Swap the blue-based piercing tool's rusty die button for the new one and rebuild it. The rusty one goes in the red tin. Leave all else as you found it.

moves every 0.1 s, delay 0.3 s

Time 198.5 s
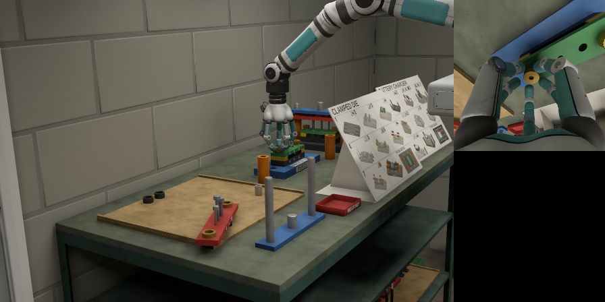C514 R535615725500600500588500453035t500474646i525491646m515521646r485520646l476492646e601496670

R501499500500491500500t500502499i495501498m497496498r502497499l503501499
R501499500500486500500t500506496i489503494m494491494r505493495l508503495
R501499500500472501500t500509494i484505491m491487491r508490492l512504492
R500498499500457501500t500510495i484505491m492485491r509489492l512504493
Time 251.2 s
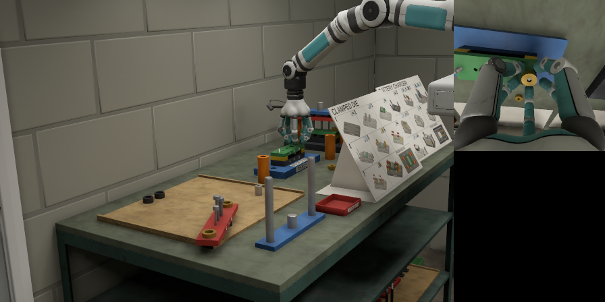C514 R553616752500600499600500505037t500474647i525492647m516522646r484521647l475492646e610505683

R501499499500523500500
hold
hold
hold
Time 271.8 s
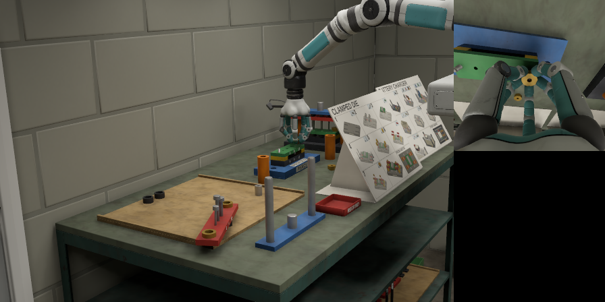C514 R553616752501600500596499527021t500483646i518495645m511515646r488515645l482493646e610504683

R501498500500447500500
R501498500500447500500
R501498500500446500500
R501498500500447500500
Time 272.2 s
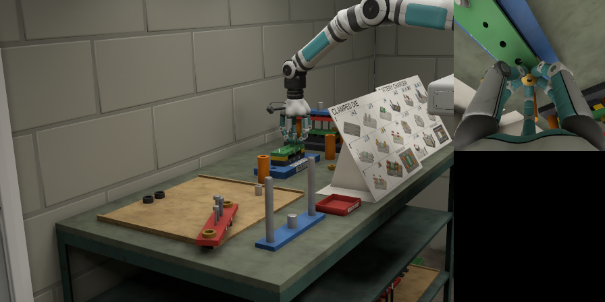C514 R553616752501600500547499588020t500483646i517495645m511514646r489515645l483493646e610504683

R501498500500448500500
R501498500500449500500
R501498500500449500500i474505483m483479482l526512481
R501498500500449500500
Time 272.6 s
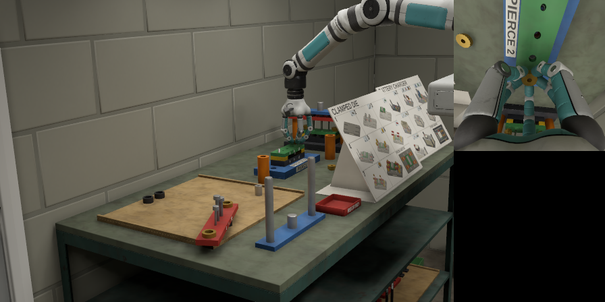C514 R553616752500600500470500595020t500483646i517495645m512514646r489515645l483493646e610504683

R501498500500449500500
R501498500500449500500
R500498500500449500500
R500498500500449500500
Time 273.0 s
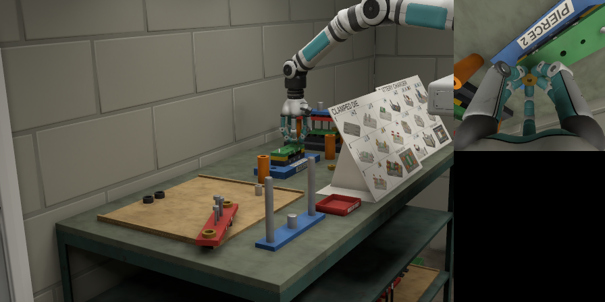C514 R553616752500600500412500547020t500483646i517495645m512514646r489515645l483494646e610504683

R501498500501449501500
R501498500501449501500
R500498499500449500500m481480482r514480485
R500498499500449500500
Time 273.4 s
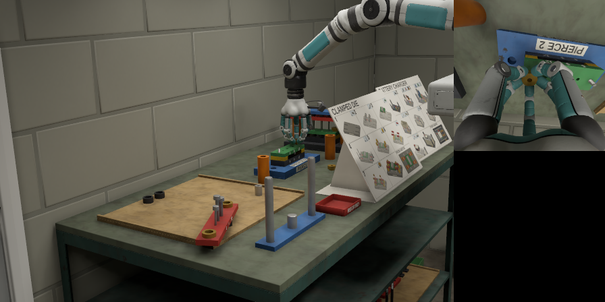C514 R553616752500600500404500473020t500483646i517494645m512514646r489515645l483494646e610504683

R501498499500449500500
R501498499500449500500
R501498499500449500500
R501498499500448500500
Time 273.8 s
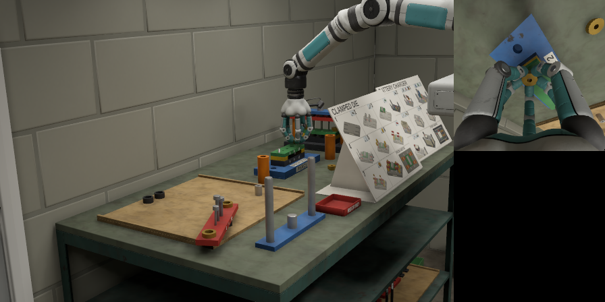C514 R553615752500600500450500414020t500483646i517495645m512514646r489515645l482494646e610504683

R501498499500456500500
R501498499500476501500
Rt500517489i476504484m483481483r514482486l525511482
R501498499500499500500t500512493i482502489m486486489r510487491l519509488
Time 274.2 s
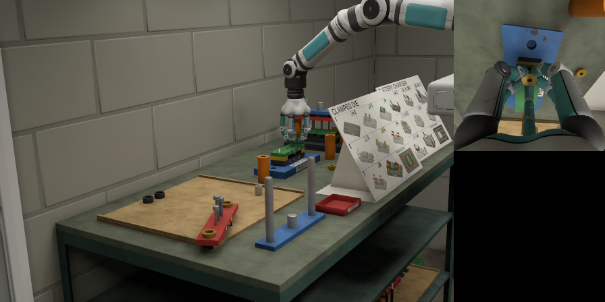C514 R553615752500600500525500403020t500483645i517495645m511515646r489515645l482494646e610504683

hold
hold
R501498499500502500500t500508496i488501494m491491494r506492495l512505493
R501498499500504500500t500501499i498500499m498498499r501498499l502501499
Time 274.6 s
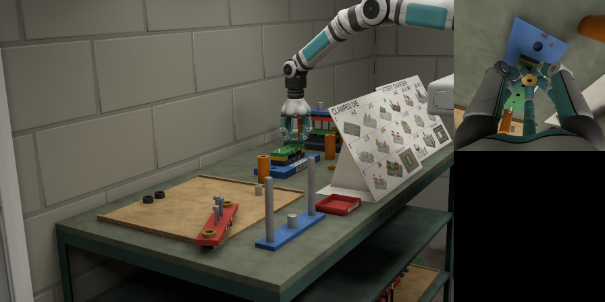C514 R553615752500600500545500411021t500483645i517495645m511515646r489515645l482494646e610504683

R501498499500505500500t500499500i501500500m500500499r499500500l499500500
R501498499500506500500m500501500
R501499499500509500500r499500500
R501499499500516500500t500500499i500500499m500501499r500501499l500500499
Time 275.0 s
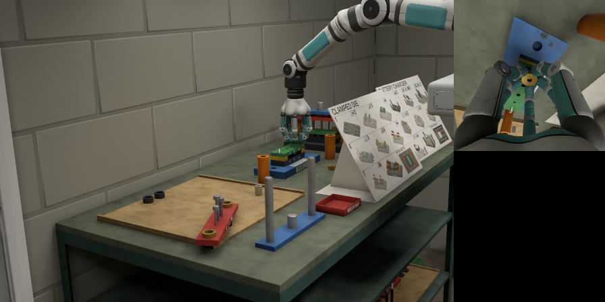C514 R553615752500600499542500409022t500482646i518494646m512515646r489516645l481494647e610504683

R501499499500531500500t500496499i504499499m501503499r498503499l497499499
R501499499500545500500t500494500i506498500m502505499r496505500l494498500
R501499499500551500500t500493500i506498501m502505500l495498500
R501499500500552500500t500496501i503499502m502503501r498503502l497499501
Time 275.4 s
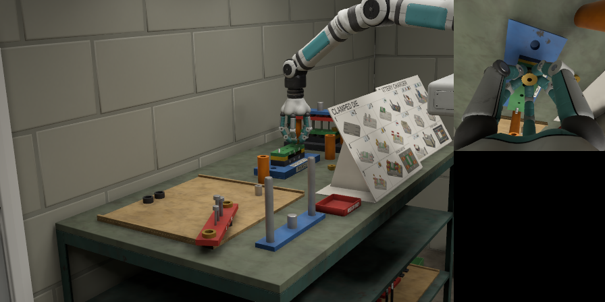C514 R553615752500600499528499404026t500480646i519494646m513517647r487517646l480494647e610504683

R501499500500551500500t500499501m501501501r500501501
R501499499500551500500
R501499499500551500500
R501498499500550500500
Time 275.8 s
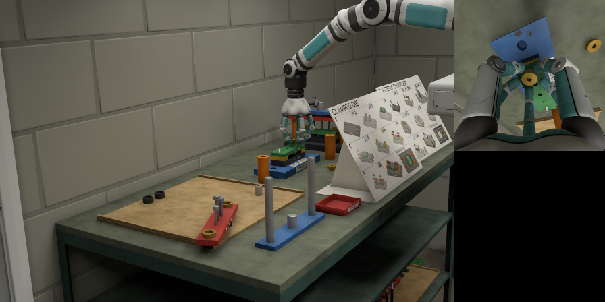C514 R553615752500600500457500410037t500473646i525492646m515521646r484521646l475492646e610504683

R501499499500550500500
R501499499500551500500
R501499500500551500500
R501498500500551500500
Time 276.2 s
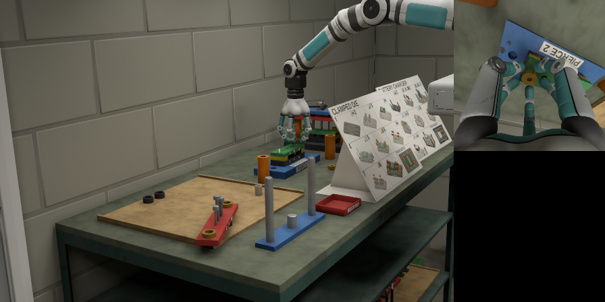C514 R553615752500600500407500464038t500473647i525492647m516521647r484522646l475492647e610503683

R501499499500551500500
R501499499500551500500
R501499499500551500500
R501499499500552500500
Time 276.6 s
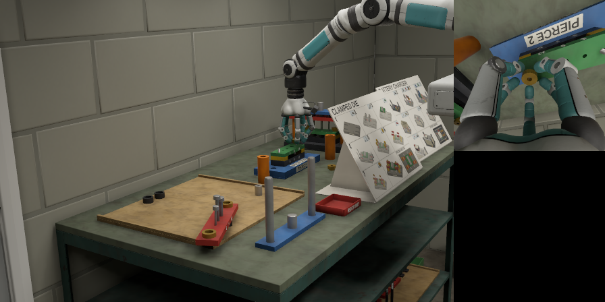C514 R553615752500600500408500539037t500473647i525492647m516521647r484522646l475492647e610503683

R501499499500553500500
R501499500500553500500
R501499500500553500500
R501499499500553500500
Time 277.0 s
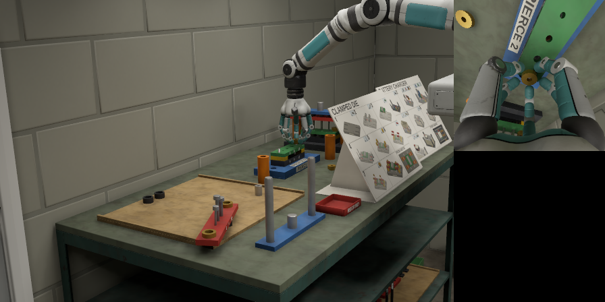C514 R553615752501600500462500593037t500473647i525492647m516521647r484522646l475492647e610504683

R501499499500553500500
R501499499500553500500
R502499499501554500500
R501499499501554500500
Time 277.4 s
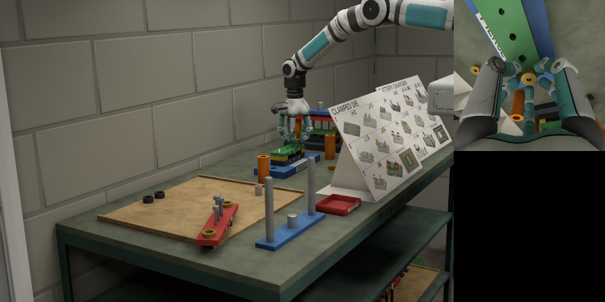C514 R553615752501600500540500592037t500473647i525492647m516521647r484522646l475492647e610504683

R501499499500553501500
R501499500500553501500
R501499500500553500500
R501499500500553500500
